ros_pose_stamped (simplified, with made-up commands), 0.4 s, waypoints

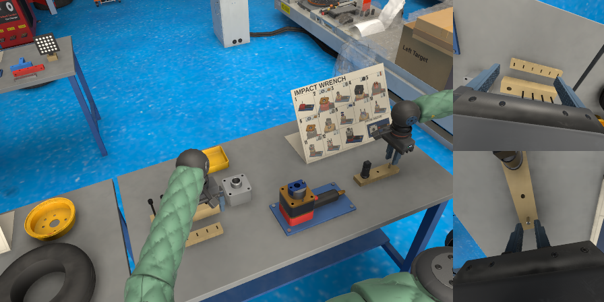R 556 -280 66, 0 0 -100, 98 -18 0, 23. L 662 448 172, 0 0 -100, 16 99 0, 110. Camera 3 675 1035, 66 -33 -67, -52 -85 -9
right_pose: {position: {x: 0.5565, y: -0.2801, z: 0.0661}, orientation: {x: 0.769, y: 0.640, z: -0.001, w: 0.001}}
right_gripper: {position: 0.0235}
left_pose: {position: {x: 0.6616, y: 0.4477, z: 0.1722}, orientation: {x: 0.078, y: 0.997, z: -0.001, w: 0.000}}
left_gripper: {position: 0.1100}

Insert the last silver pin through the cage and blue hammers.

right_pose: {position: {x: 0.5565, y: -0.2794, z: 0.0505}, orientation: {x: 0.772, y: 0.636, z: -0.001, w: 0.001}}
left_pose: {position: {x: 0.6621, y: 0.4476, z: 0.1719}, orientation: {x: 0.078, y: 0.997, z: -0.001, w: 0.000}}
